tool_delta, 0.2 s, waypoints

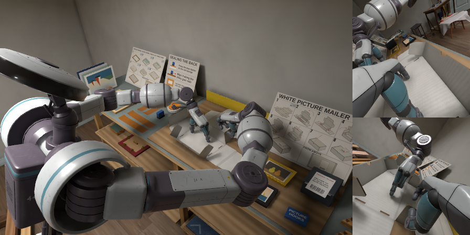R 195 869 1084, -12 98 16, -59 -20 78, 14, tips 24 37 129, 25 87 135, 8 54 93. L 58 909 1121, 2 100 0, -66 1 75, 73, tips 21 8 152, 20 -118 154, 9 -54 91. Base. Camera 938, -5 57 82, 100 9 0

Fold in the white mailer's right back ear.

R500541549499500503505t501494504i500500500m500500501 L499501528505501501485t500494501i501501501m500500499
